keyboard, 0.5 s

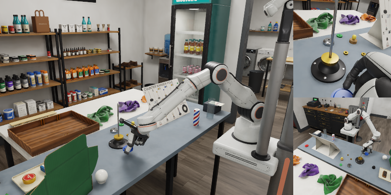R -99 673 1120, -41 91 5, 12 0 99, 29, tips 23 31 157, 23 101 158, 9 63 95, -14 59 84, -31 58 76. Base. Camera 714, 0 32 95, 100 -1 0

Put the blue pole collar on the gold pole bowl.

> d5 r106 w48 q7 x15 thumb 1 4 -1 index 1 -3 -1 middle 0 1 -4 ring -1 1 -3 little -1 1 -2
